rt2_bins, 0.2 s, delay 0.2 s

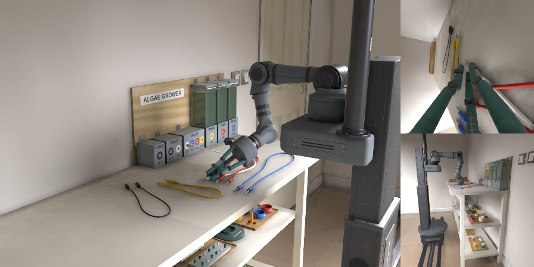R 478 47 880, 39 81 -45, 69 -58 -44, 17. Base. Camera -346 1315 1414, 55 -80 -24, -82 -57 -1

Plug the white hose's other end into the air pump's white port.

0 128 128 134 128 128 128 255 128 128 128
